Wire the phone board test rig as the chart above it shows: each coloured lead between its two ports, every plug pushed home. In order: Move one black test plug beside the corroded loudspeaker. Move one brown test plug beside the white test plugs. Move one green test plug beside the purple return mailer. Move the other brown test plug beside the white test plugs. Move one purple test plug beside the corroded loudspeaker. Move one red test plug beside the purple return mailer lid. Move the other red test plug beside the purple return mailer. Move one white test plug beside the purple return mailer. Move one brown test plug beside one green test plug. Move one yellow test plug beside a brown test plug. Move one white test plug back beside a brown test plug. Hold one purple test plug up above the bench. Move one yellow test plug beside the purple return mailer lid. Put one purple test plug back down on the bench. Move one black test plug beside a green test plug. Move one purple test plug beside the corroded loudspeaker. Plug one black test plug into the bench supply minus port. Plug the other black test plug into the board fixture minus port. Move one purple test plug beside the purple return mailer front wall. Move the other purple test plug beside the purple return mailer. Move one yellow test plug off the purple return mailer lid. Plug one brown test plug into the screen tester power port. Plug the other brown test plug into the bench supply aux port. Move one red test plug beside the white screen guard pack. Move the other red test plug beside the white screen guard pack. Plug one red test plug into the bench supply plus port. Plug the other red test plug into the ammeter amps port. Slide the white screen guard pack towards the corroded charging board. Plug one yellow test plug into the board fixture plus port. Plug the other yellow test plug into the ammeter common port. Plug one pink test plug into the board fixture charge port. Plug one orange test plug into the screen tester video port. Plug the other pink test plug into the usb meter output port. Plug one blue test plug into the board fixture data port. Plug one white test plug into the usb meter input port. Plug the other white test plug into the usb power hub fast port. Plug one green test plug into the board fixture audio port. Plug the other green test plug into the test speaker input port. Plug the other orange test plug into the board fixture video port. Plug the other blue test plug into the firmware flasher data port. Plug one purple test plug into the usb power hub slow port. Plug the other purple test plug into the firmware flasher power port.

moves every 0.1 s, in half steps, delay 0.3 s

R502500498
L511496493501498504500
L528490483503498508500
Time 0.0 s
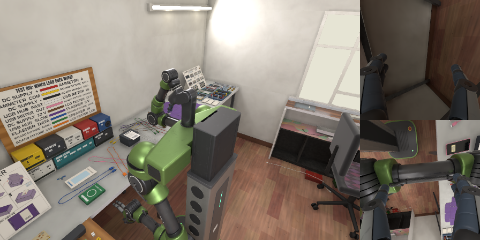C530 R502646513500600500422500562126t500425646i512574647m488574647e463670544 L411792444434554552542584466126t500575645i512426647m488426647e508740367

L553484466504498513500
R502498498 L573478451507498511500
L586474441
L589470435505502505500
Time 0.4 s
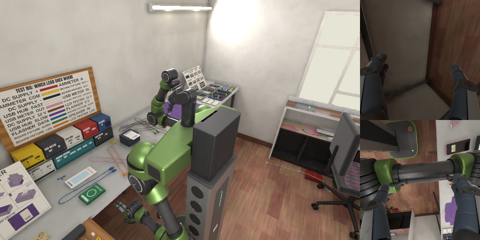C530 R502646513500600500422500562126t500425646i512574647m488574647e463670544 L413791443432552552541585467126t500575645i512426647m488426647e508739365

L581472438506502503500
L563476446506502503500
L543484463506502503500
L523490479
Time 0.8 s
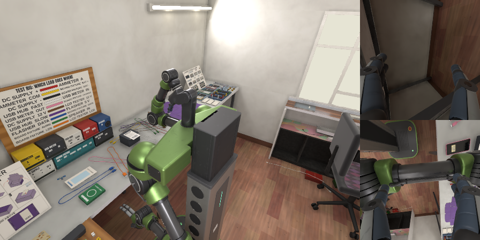C530 R502646513500600500422500562126t500425646i512574647m488574647e463670544 L426787434430548553537588470126t500575645i512426647m488426647e514726349

hold
hold
hold
hold
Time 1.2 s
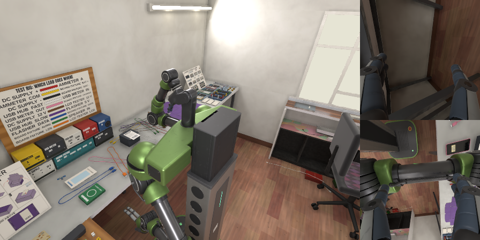C530 R502646513500600500422500562126t500425646i512574647m488574647e463670544 L433784428430545555536589472126t500575645i512426647m488426647e515715338

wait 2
R502494498 L500494500
R502486498e500488500 L500486500e503488504
R502476498e500476500 L500476500e504476502
R502466498e500466500 L502466498e500464502
R502456498e500458500 L502456498e500456500
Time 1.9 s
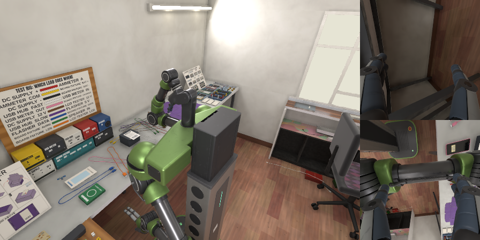C530 R502646513500600500422500562126t500425646i512574647m488574647e463670544 L433784428430545555536589472126t500575645i512426647m488426647e515714337

R502446498e500446500 L502446498e500450500
R502436498e500436502 L502436500e502444498
R502436498e500436500 L502436500e500444498
R502440500e500440500 L500440500e500444500
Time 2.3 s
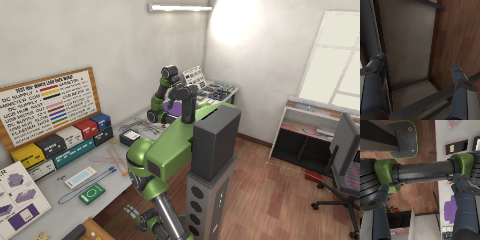C530 R502640513500600500422500562126t500425646i512574647m488574647e463665544 L433778428430545555536589472126t500575645i512426647m488426647e516709338

R502442500e500442500 L500442500e500444500
R502442500e500442500 L500442500e500444500
R502446498e500446500 L502444500e500444500
R502446498e500446500 L502444498e500444500
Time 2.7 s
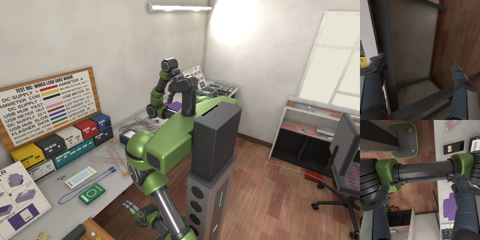C530 R502630513500600500422500562126t500425646i512574647m488574647e463655544 L433768428430545555536589472126t500575645i512426647m488426647e516700337

R502444498e500444500 L502444498e500444500
R502444498e500444500 L502444498e500444500
R502442498e500442500 L500442500e500444500
R502444498e500444500 L500444500e500444502
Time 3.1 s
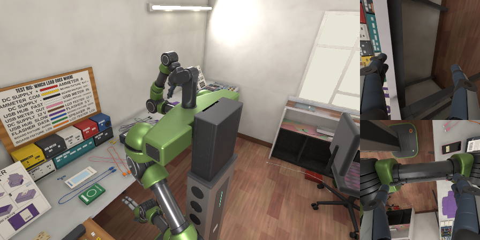C530 R502622513500600500422500562126t500425646i512574647m488574647e463646544 L433760428430545556536589472126t500575645i512426647m488426647e516691337

R502442498e500442500 L500442500e500444500
R502444498e500444500 L502444498e500444500
R502446498e500446500 L502446498e500446500
R504448499e500448500 L502448498e500446500
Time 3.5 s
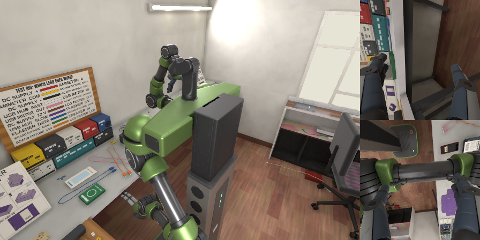C530 R502611513500600500422500562126t500425646i512574647m488574647e463636544 L433750428430545555536589472126t500575645i512426647m488426647e516682337

R504446499e500446500 L502446500e500446500
R502444498e500444500 L502442500e500446500
R502444500e500446500 L502444500e500446500
R502444500e500446500 L502444498e500446500
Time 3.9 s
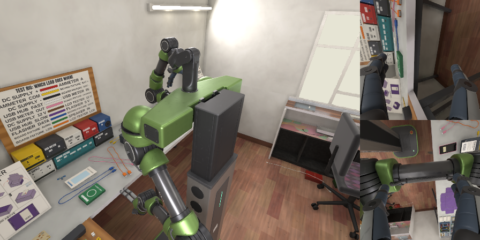C530 R502603513500600500422500562126t500425646i512574647m488574647e463628544 L433741428430545555536589472126t500575645i512426647m488426647e516673337

R502448498e500448500 L500448498e500448500
R502448498e500448500 L500448498e500448500
R502448498e500448500 L500446500e500448500
R502448498e500448500 L502448500e500448502
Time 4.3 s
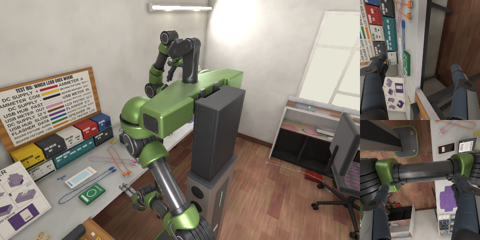C530 R502594513500600500422500562126t500425646i512574647m488574647e463619544 L433732428430545556536589472126t500575645i512426647m488426647e516665337

R502446498e500446500 L502446500e500446500
R504446499e500446500 L502446498e500446500
R504446499e500446500 L502446498e500446500
R504448499e500448500 L502448498e500448500
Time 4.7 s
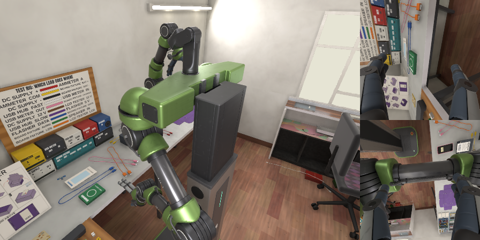C530 R502585513500600500422500562126t500425646i512574647m488574647e463610544 L433724428430545555536589472126t500575645i512426647m488426647e516656337

R502452498e500454500 L502452500e500450502
R502460498e500462500 L502460500e498452504
R502472498 L500470500e498464502
R502482498
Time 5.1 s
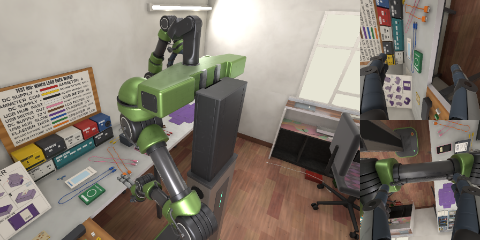C530 R502577513500600500422500562126t500425646i512574647m488574647e463602544 L433715428430545555536589472126t500575645i512426647m488426647e516647337

R502492500 L502492498
hold
hold
hold
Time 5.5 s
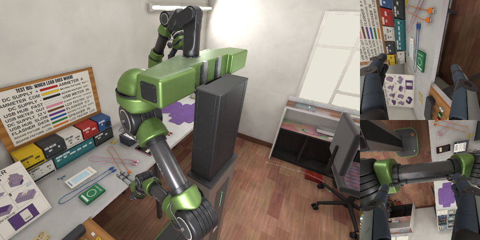C530 R502572513500600500422500562126t500425646i512574647m488574647e463597544 L433711428430545555536589472126t500575645i512426647m488426647e516641338

R498512504491500489500
R491528511483502478500
R481556520467502459500
R474578529455504446500
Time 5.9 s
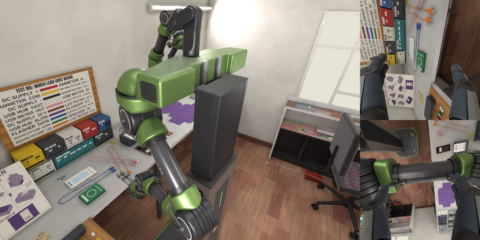C530 R502572513500600500422500562126t500425646i512574647m488574647e463596544 L433711428430545555536589472126t500575645i512426647m488426647e516641338

R474604531444504432500
R481608526437504423500
R501560508432502419500
R519494490430502416500
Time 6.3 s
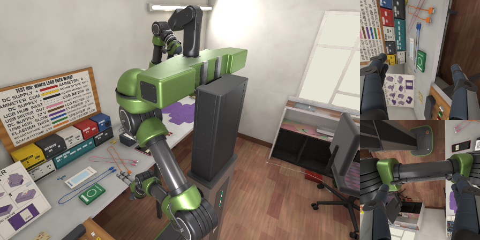C530 R499581516523596481426530560126t500425646i512574647m488574647e467614542 L433711428430545555536589472126t500575645i512426647m488426647e515641337

R522434487430502416500
R511406495430502416500
R488396513428502416500
R470396530428502416500
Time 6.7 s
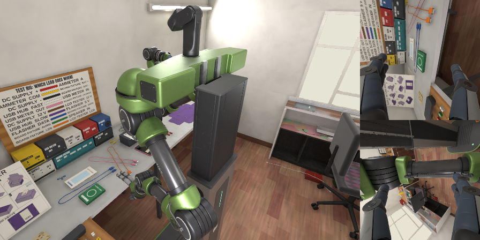C530 R500589517560562450452578540126t500425646i512574647m488574647e480646533 L433711428430545555536589472126t500575645i512426647m488426647e515641337

R447404550426502416500
R429414565426500416500
R411434583426500416500
R395452595426500414500
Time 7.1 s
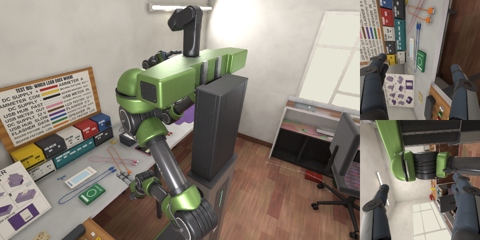C530 R498571519576506435495600504126t500425646i512574647m488574647e489657527 L433711428430545555536589472126t500575645i512426647m488426647e515641337

R381480610426502414500
R372506619426502414500
R367538626426502416500
R362566629424502416500
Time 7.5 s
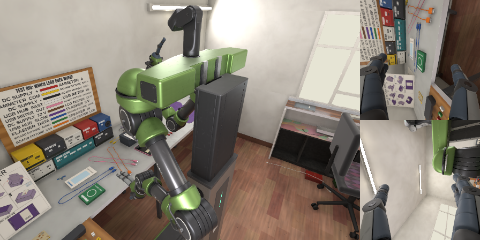C530 R483559532564447445540584465126t500425646i512574647m488574647e498666519 L433711428430545555536589472126t500575645i512426647m488426647e515641337

R365600628424502416500
R367624624426502418500
R374628621428500420500
R378622619429500422500
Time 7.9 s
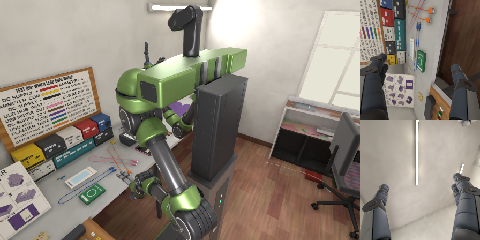C530 R460564554528407475569537438126t500425646i512574647m488574647e508673511 L433711428430545555536589472126t500575645i512426647m488426647e515641337

R386620614429500422500
R396628606429502422500
R412642591429502422500
R428656577431502425500
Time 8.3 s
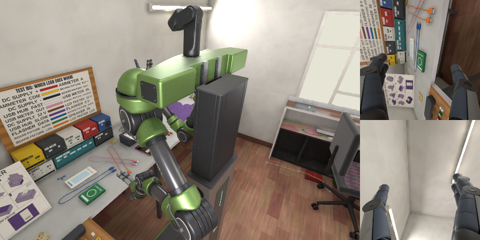C530 R438584574484402515572478435126t500425646i512574647m488574647e515677504 L433711428430545555536589472126t500575645i512426647m488426647e515641337

R448670562431502425500
R466680546431502425500
R488688527429502424500
R507690509429502424500
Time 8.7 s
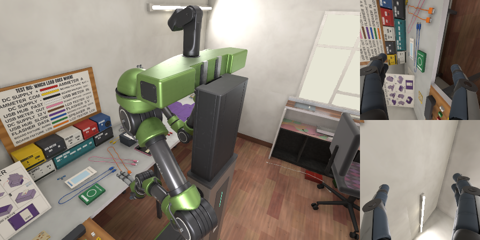C530 R423609590448430548552429452126t500425646i512574647m488574647e516677504 L433711428430545555536589472126t500575645i512426647m488426647e515641337

R528690489429502426500
R544684473429502426500
R558666459432502431500
R565644450440502436500
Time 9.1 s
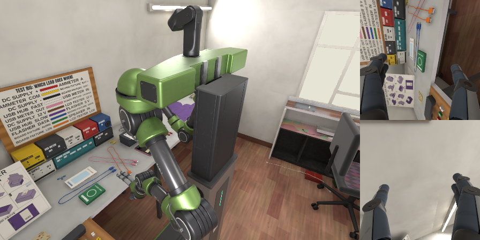C530 R420641595429479567515402486126t500425646i512574647m488574647e517677504 L433711428430545555536589472126t500575645i512426647m488426647e515641337

R561610449450502447500
R552580456461500459500
R534546470475500475500
hold
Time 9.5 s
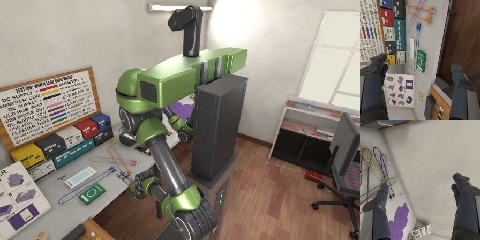C530 R429669589431531566478405521126t500425646i512574647m488574647e517677504 L433711428430545555536589472126t500575645i512426647m488426647e515641337

hold
R502500498498500498500
hold
hold
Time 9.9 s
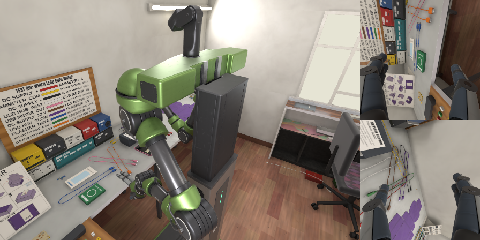C530 R434677584437549561465413534126t500425646i512574647m488574647e517677504 L433711428430545555536589472126t500575645i512426647m488426647e515641337

hold
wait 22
R508502501497488496500t500508500i500492500m500492500 L500496500t500492500i500509500m500509500
R514508502495478491500t500512500i500488500m500488500 L500492500t500488500i500512500m500512500
R526524505492466485500t500511500i500489500m500489500 Lt500488500i500511500m500511500
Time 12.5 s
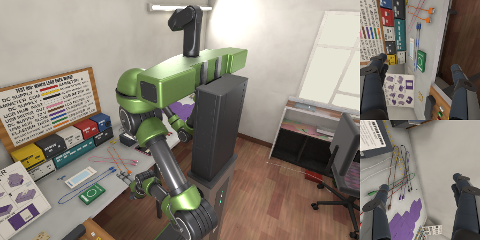C530 R434677584438550560464413534126t500425646i512574647m488574647e516677505 L433711428430545555536589472126t500575645i512426647m488426647e515641337

R537542509493462479500t500511499i500490499m500490499 Lt500489499i500511499m500511499
R545560508493456473500t500511500i500489500m500489500 Lt500489500i500511500m500511500
R549574508494452467500t500511500i500489500m500489500 Lt500489500i500511500m500511500
R551582509497446461500t500512500i500488500m500488500 Lt500488500i500512500m500512500
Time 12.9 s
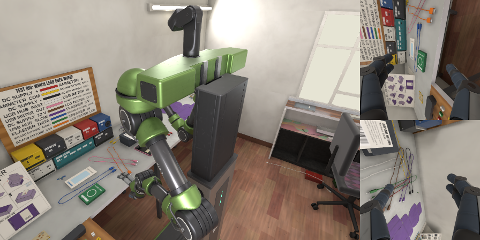C530 R436680585433555551455416532108t500437646i512562647m488562647e517677506 L433710428430545555536589472108t500563646i512438647m488438647e516641337

R553586511499442458500t500511497i500489497m500489497 Lt500489498i500512497m500512497
R555586511502440452500t500511493i500489493m500489493 Lt500489493i500512493m500512493
R557584511501438446500t500513487i500488487m500488487 Lt500488487i500513486m500513486
R558582505500440437500t500513486i500488486m500488486 Lt500488486i500511487m500511487
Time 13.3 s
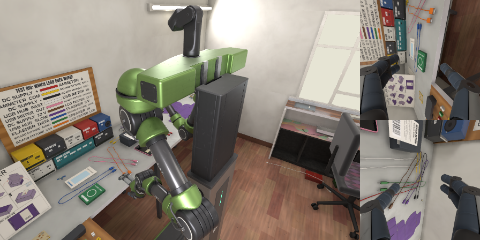C530 R444692586434568531434427518081t500450646i512548647m488548647e518676509 L433710428430545555536589472081t500549646i512452647m488452647e516641338

R560582502497442433500t500512490i500489490m500489490 Lt500488490i500510491m500510491
R559580496495444431500t500511495i500489495m500489495 Lt500489495i500510496m500510496
R560578492495448433500t500510499i500490499m500490499 Lt500490499i500509499m500509499
R554570491498452437500t500505500i500495500m500495500 Lt500494499i500506499m500506499
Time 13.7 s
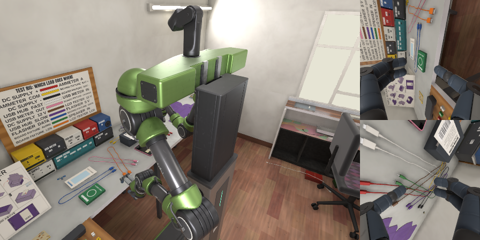C530 R454706587450586510413451491048t500467632i512532633m488532633e516675513 L433710428430545555536589472049t500534632i512468633m488468633e516641338

R545562492501458446500t500505500i500495500m500495500 Lt500495500i500505500m500505500
R533548496505466460500t500503499i500498500m500498500 Lt500497498i500502499m500502499
R524536499506474472500t500508496i500494498m500494498 Lt500492496i500506498m500506498
R514522500506484485500t500502499i500499500m500499500 Lt500497499i500502499m500502499
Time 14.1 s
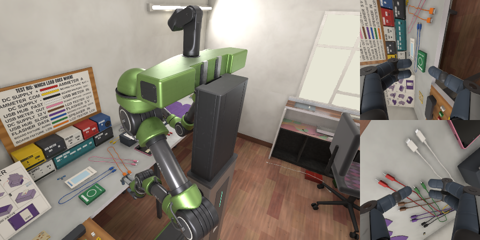C530 R463719586484599498408484466029t500476630i512523631m488523631e512673516 L433710428430545555536589472029t500524630i512477631m488477631e516641338

Rt500506497i500495498m500495498 Lt500494497i500505498m500505498
Rt500497502i500501501m500501501 Lt500503502i500499501m500499501
Lt500503502
hold
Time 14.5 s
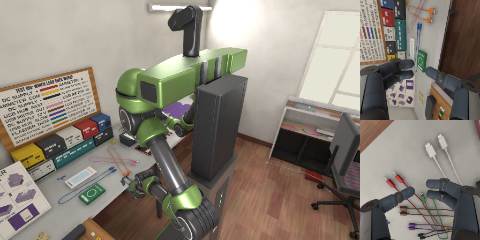C530 R468725586499600499412499452020t500482628i512519630m488519630e510673514 L433710428430545555536589472020t500518627i512481629m488481629e516641338

hold
hold
L502498498
hold
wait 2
